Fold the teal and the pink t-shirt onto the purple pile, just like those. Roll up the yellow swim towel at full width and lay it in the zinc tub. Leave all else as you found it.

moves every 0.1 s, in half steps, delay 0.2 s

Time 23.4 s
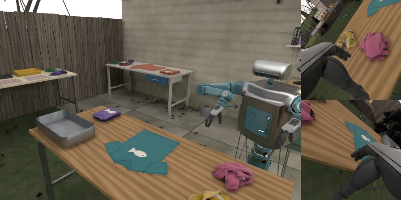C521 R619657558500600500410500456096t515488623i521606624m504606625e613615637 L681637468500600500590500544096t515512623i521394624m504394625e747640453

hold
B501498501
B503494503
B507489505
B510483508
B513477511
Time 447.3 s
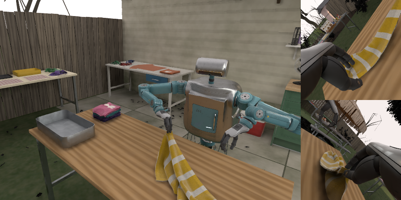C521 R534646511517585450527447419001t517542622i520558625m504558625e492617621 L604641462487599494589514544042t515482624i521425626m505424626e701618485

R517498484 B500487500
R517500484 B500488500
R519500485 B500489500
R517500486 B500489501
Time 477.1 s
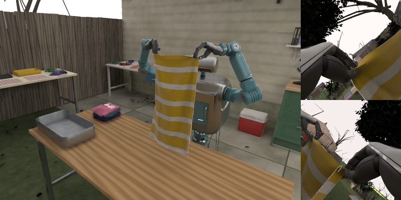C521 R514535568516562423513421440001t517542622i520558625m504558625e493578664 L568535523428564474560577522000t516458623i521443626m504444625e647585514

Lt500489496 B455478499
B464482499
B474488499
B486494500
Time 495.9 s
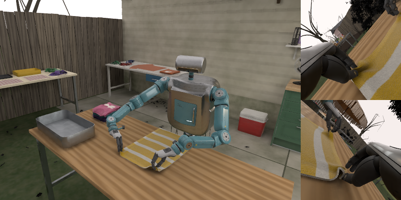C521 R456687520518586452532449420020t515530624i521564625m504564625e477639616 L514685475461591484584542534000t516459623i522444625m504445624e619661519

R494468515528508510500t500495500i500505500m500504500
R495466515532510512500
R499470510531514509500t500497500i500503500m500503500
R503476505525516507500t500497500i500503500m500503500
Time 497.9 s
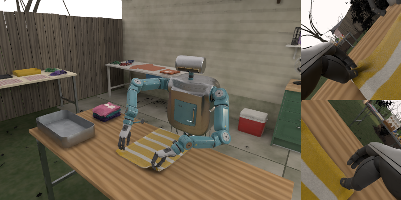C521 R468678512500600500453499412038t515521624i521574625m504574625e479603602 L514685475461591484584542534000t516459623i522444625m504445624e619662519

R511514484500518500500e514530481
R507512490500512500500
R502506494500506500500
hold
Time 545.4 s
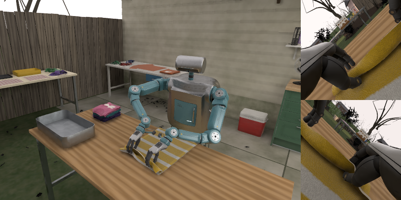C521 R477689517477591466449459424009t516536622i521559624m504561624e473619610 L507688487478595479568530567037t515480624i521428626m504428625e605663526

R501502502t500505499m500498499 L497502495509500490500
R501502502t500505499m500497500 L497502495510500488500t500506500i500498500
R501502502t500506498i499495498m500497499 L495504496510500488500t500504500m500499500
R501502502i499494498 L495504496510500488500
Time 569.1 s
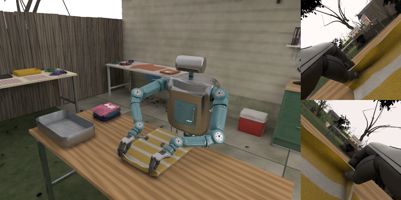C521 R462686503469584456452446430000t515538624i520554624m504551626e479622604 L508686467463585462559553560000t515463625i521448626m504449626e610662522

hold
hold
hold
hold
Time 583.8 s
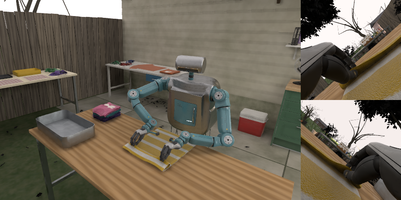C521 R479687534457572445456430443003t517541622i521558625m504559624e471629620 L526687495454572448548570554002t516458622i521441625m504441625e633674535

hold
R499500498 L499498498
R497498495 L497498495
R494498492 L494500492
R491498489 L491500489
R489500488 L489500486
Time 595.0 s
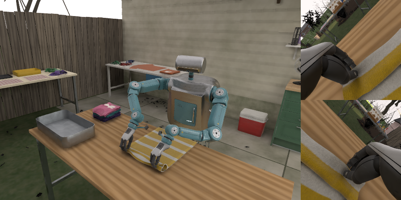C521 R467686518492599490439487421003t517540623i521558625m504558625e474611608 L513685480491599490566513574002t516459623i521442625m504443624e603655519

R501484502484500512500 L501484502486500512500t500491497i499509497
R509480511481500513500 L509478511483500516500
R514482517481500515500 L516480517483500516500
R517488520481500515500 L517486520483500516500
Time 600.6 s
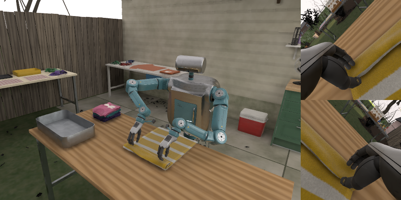C521 R480681534498600498439497421035t515522624i521572625m504572625e469606617 L526681495498600498567503575035t515478624i521428625m504428625e609660520

R479506473519500485500t500498500i500501500m500501500 L479506473517500484500t500502500i500499500
R481510473517500486500 L479510473515500486500m500499500
R482514478514500489500i500501500m500501500 L480512477514500489500i500499500
R486510483511500493500 L484510483509500492500
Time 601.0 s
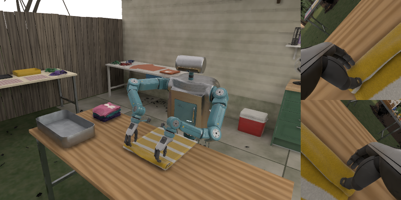C521 R476681529509599512440515422038t515520624i521573625m504573625e473606610 L522681491510599512566484574038t515479624i521427625m504427625e599653518

R491508489507500496500 L489508486506500495500
R496504493
R499502498 L499502498
hold
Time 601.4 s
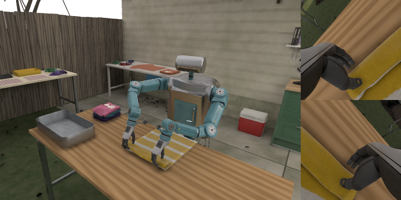C521 R473683526514597519441524423039t514520624i521574625m504574625e476609606 L519683488516597518565476572039t515480624i521426625m504426625e594649518

hold
hold
R500504500 L500504500
R499506502 L500506500
R501512502498500499500 L502510501498500499500
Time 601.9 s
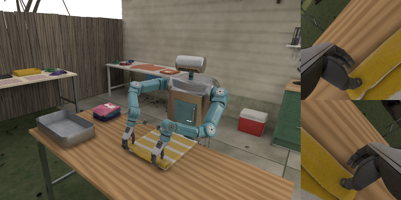C521 R473683526514597519441524423039t514520624i521574625m504574625e476609606 L519683488516597518565476572039t515480624i521426625m504426625e595649518

R503514503498500501500 L501514502498500501500
R503516503497500503500 L501518502497500503500
R502518501497500503500 L500518500
R500518500497500503500 L500516500497498503500
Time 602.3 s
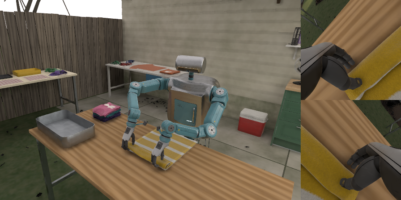C521 R474686526514597518441523423039t514520624i521574625m504574625e475610606 L519686488515597517565477573039t515480624i521426625m504426625e596651519

R500516500498500501500 L500514500
R500510500498500501500 L502512501498500501500
R500508500498500501500 L500508500
Rt501500500
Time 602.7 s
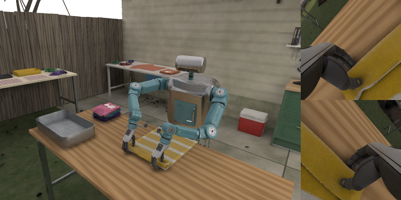C521 R474689526512598516440520422039t514520624i521574625m504574625e475612606 L519689488513598515565480574039t515480624i521426625m504426625e597653520

hold
Rt501500501 L500500500499500502500
hold
Lt500501500
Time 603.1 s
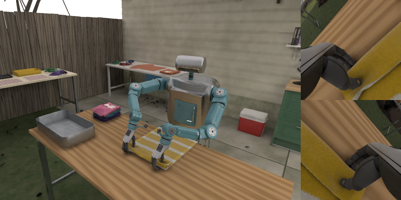C521 R474690526511598515440519422040t515520624i521574625m504574625e475612607 L519689488513598515565481573039t515480624i521426625m504426625e597653520

L500502500
Rt501501500i500499500m500499500 L500502500501500498500t500499500i500501500m500501500
R501500502501500498500
R501500502502500499500t500503499 L501500502502500499500
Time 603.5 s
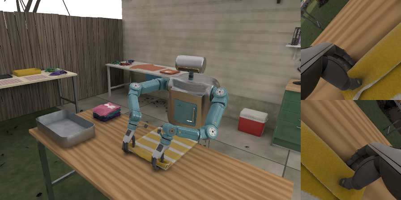C521 R474690526512598515440519422040t515519625i521574625m504574625e475612607 L519690488513598515565481573039t515480624i521426625m504426625e597653520

R501502502502500499500t501508499i500497500m500498500 L503500503503500497500t500494499i500503499m500502499
R503502503503500497500t500504500i500496500m500496500 L503500503503500497500t500496500i500504500m500504500
R503500503503500497500t500504500i500498500m500499500 Li500502500m500501500
R503500503502500499500t500508498i500495499m500497499 L501500502502500499500t500500501i500500501m500501501
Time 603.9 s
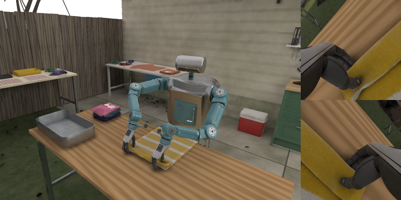C521 R474690527513598517441522422033t515524624i521571625m504572625e475612607 L520690489515598516565478573033t515477624i521429625m504429625e597653520

R503500503t501514497i499491498m500495499 L503500503t500501500
R503500503t501513497 L503500503t500495499i500504499m500503499
R501502502t501510498i500494499 L503502503t501489497i500508498m500505498
R503502505t500507498i500495499m500496499 L503500503498500501500t501486497i500510498m500506498
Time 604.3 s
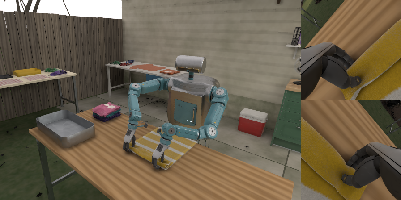C521 R475689528514597518441523423017t516534622i521564624m504567624e475612607 L520689489515597517565477573031t515475624i521430625m504430625e597653520

R503500505497500503500i500495499m500496499e496490505 L503500503495500503500
R503498505494500505500t500506498i500494499e494488507 L503498505494500505500t500493499i499505499m500503500
R503498503492500506500m500496500 L503498505494500507500t500494499i499504499m500503500
R503500505491500508500t500506499 L503498505491500508500i500505499m500504500
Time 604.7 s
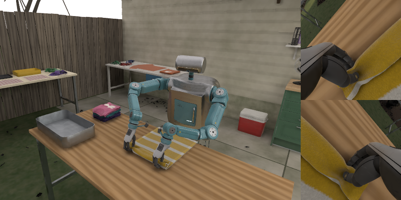C521 R475689528512598516440520422012t516536622i521563624m504565624e474610608 L521689490513598515565480573014t516465622i521438624m504435624e599654520

R503500503489500507500i500494499 L503498503491500508500t501494498i500505499
R505500506490500505500t500507499m500497499 L505500506491500508500t501493498i500506499m500504499
R505500506492500506500t500507498i500493498m500496499 L505500506491500508500m500504499
R505500506491500508500 L505500506491500508500t500493498
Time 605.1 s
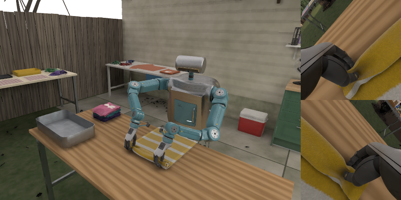C521 R476689529507599509440511421011t516537622i521562625m504564625e472609610 L522689491508599509566489574011t516464622i521439624m504437624e603658521

R503502505491500508500t500508498i500492498m500496499 L503500503491500508500i500506498
R503502503492500506500 L503500503494500507500
R503502503495500503500m500496499 L501500502495500503500t500493498m500504499
R502502501498500501500 L502502501498500501500
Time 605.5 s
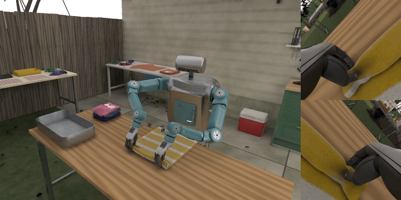C521 R476688530502600503439503421009t517538623i521562625m504563625e471609612 L522688491502600503566497575010t516463622i521440624m504438624e606660521

Ri499492498m500495499
Rt500509497 L500502500t500492498
Li499506498
Ri500491497
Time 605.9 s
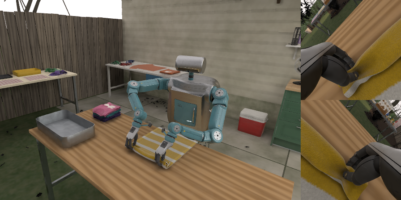C521 R476688530501600502439502421009t516538623i521561625m504561625e471610613 L522688491501600502566498575009t516463622i520439624m504438625e607661522

Li500507498
R497502497498500501500 L497500497498500501500
R494498492497500503500 L494496492497500503500m501504499
R489494486494500505500t500510497m501495498 L489494486494500505500
R483492478493500504500e504496493 L485490481492500506500
R480492475492500506500 L482490478491500508500t500492497i499507498
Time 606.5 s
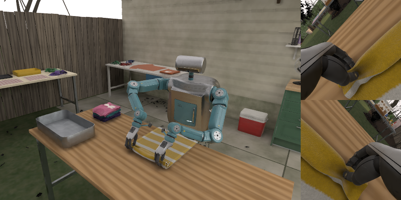C521 R475688528499600499439499421009t516537623i522561625m504561625e471610613 L521688490499600500566501575009t516463623i521440624m504439625e607660521

R477490472491500508500 L478490475491500508500
R476492470492500506500 L477494470492500506500
R472494469492500506500 L472494467492500506500t500492498i500508498
R471496464492500506500 L471496464494500507500
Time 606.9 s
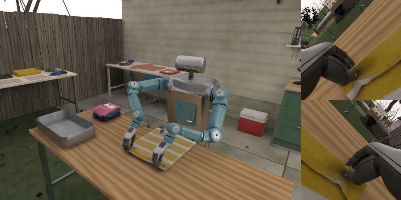C521 R470686521494600493439491421008t517538623i522561625m504561625e472610610 L516686483494600493566509575009t516463622i521440625m505439625e604659521

R471498464492500506500 L471496464494500507500m500505498
R472498467492500506500 L474496467494500507500t500491497
R477496472492500506500e511504484 L476496474491500508500
R484492483489500507500 L485494481489500509500i499508497m500505498
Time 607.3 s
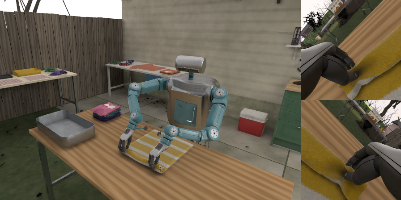C521 R464685515491599488440485421008t517538623i522561625m504561625e475613607 L510685477490599489566514574008t516463623i521440625m504439625e600656520

R493490494489500509500 L494492492489500509500t500491497
R506484508484500512500 L507484506486500512500e531516501
R514478517478500517500 L515476519480500517500
R520480525478500517500 L522480525480500517500
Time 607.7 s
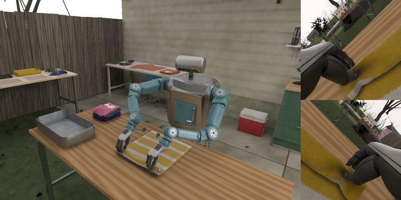C521 R462683513484597480441475423008t517538623i522561625m504561625e474613608 L508683475483597481564525572008t516462623i521440625m504439625e602657521

R523488528481500513500 L523490528483500516500
R522494525484500512500 L522496525485500514500
R520498523487500509500 L520498525488500511500
R515500519492500506500e494506513 L515498519492500506500
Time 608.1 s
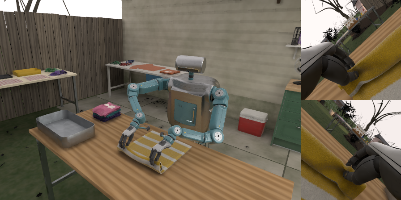C521 R466679518474591467445458428008t517538623i522561625m504561625e470616615 L512680480472591469560542568008t516462623i521440625m504439625e611664523

R511500514494500505500e496500507 L511500514495500503500
R506500508 L507500506498500501500
L501500502
hold
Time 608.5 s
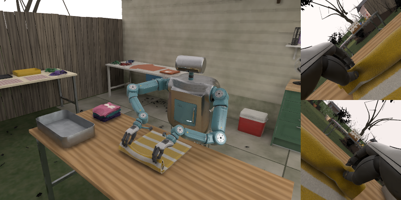C521 R469679521471588463446453430008t517538623i522561625m504561625e469617617 L515679483469588465559547566008t516462623i521440625m504439625e615667525

hold
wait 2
R502504501498500501500 L502504501497500503500
R503510503494500505500 L503510503494500505500
R505516506491500508500 L505516506492500506500
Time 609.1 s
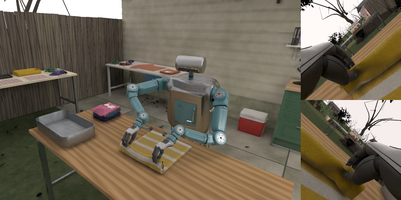C521 R469679521471588462446452430008t517538623i522561625m504561625e469617617 L515679483468588464558548566008t516462623i521440625m504439625e615667526

R506518508489500509500 L506516508491500510500
R509514513489500507500 L511514512489500509500
R512512516489500507500 L514510515489500509500
R515508519491500508500 L515508519491500508500
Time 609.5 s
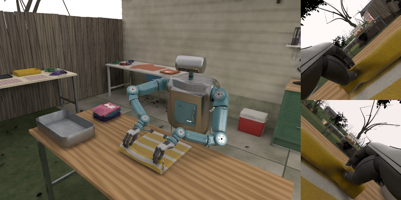C521 R470682522466583456449445434008t517538623i522561625m504561625e470622618 L516682484464583459555555562008t516462622i521440625m504439625e619671529

R517508522491500508500 L517508520491500508500
R517506522492500506500 L517506520491500508500e526512516
R517506520492500506500 L517506520492500506500
R517508520492500506500e503512503 L517508522492500506500
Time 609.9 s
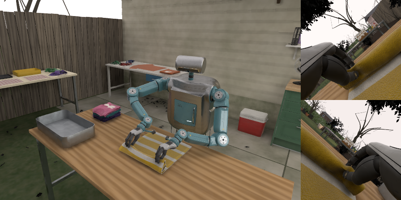C521 R473684526462579451452438438008t517538623i522561625m504561625e470626620 L519684488459578454552562559008t516462622i520440625m504439625e624674533

R515510519492500506500e504512501 L515510519494500507500
R514508517492500506500 L514508517494500507500
R512506514494500505500 L512508514494500505500
R509504511495500503500 L509506511495500503500
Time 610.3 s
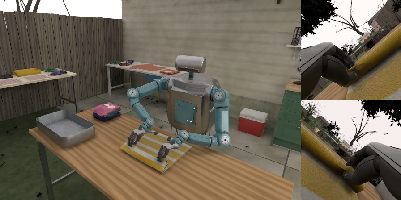C521 R477686530459573446455432442008t517538623i522561625m504561625e470629621 L523685492455574449549568555008t516462622i520440625m504439625e629676538

R504504507497500503500 L506502508497500503500
R503504503
hold
hold
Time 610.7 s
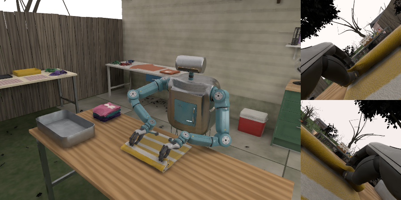C521 R478686532457572445456430443008t517538623i522561625m504561625e471631621 L524686493454572448548570554008t516462622i520440625m504439625e631677540

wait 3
R499494498501500498500 L499496498501500498500
R495488494503500497500 L497490495503500497500
R492482491506500495500 L494482492506500495500
R491476489508500494500 L491476489509500492500
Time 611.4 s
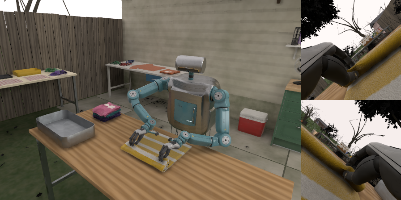C521 R477685531458573446456431442008t517538623i522561625m504561625e470630622 L524685493455573449548568555008t516462622i520440625m504439625e630677539

R488472486511500491500 L488472484511500491500
R486472483514500489500e493460496 L485472481511500491500
R483470480514500489500e494458492 L483472480512500489500
R482472478515500490500 L481472480514500488500
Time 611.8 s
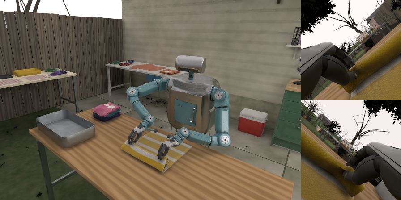C521 R475680528463579451452439437008t517538623i522560625m504561625e469624621 L521680490459579454552561559008t517462622i520440625m504439625e625673533

R480474477515500490500 L482474478514500488500
R480478475514500489500 L480478475514500488500
R479486473514500489500 L478486475514500489500
R479494473514500489500 L477494472512500489500
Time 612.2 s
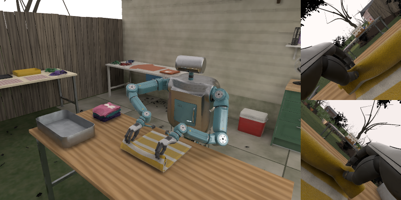C521 R471675524469586460447450431008t517537623i522560625m504561625e468616620 L518675486467587463557550565008t517463623i520440625m504439625e617668526

R477498472511500491500 L477498472511500491500
R475500472511500491500e511482478 L477500472511500491500
R475502472511500493500e512482474 L477504472511500491500
R477504470511500493500 L477504470509500492500
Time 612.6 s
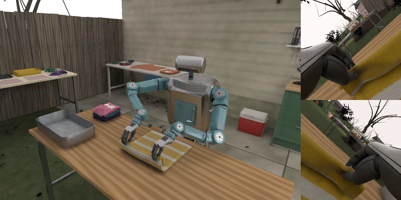C521 R467675518476592469444460427008t517537623i522559625m504561625e470613616 L513675480474592470561540569008t517463623i520441625m504440625e610663523

R479508473511500493500 L477508472509500492500
R478510475509500492500 L478508475509500492500
R483514480508500494500 L482514478508500494500
R486516483507500496500t500511496 L487514481506500495500
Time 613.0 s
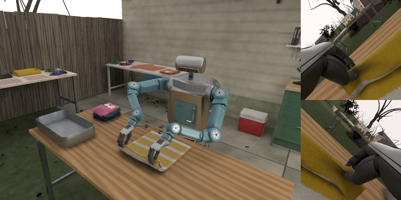C521 R462677512482595476442470425008t517537623i522559625m504560625e473611610 L508676474480595477563530571008t517463623i520441625m504440625e602657521

R489512486505500497500 L489512486505500497500
R492508491503500497500 L492508491503500497500
R495504496
hold
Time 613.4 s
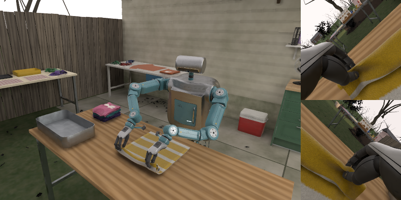C521 R460679510484597479441474423008t517537623i522559625m504560625e475612607 L506679472483597481564526572008t517463623i520441625m504440625e598655520

hold
R502504501498500501500 L502506501498500501500
R502510501494500505500 L502510501494500505500
R503518505491500508500 L503516503491500508500e520514504
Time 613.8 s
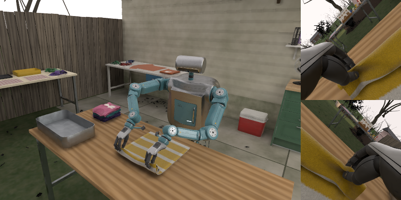C521 R460679510484596479441473424008t517537623i522559625m504560625e475613607 L506679472483596480564527572008t517463623i520441625m504440625e598655520

R506520508489500509500 L507518506489500509500
R511516514484500512500 L511516512486500512500
R515512519481500513500e489524522 L515514519485500516500
R518508522481500513500 L518510522483500516500
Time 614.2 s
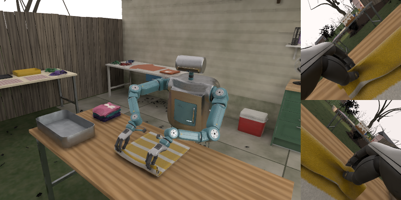C521 R461683511477593471443463426008t517537623i522559625m504560625e474618609 L507683473476593472562537570008t517463623i520441625m504440625e604659522

R520508523481500513500 L520508525483500516500
R520510525483500514500 L520508525483500514500
R518508524483500514500 L520508523486500512500
R517506522484500512500 L518506522486500512500
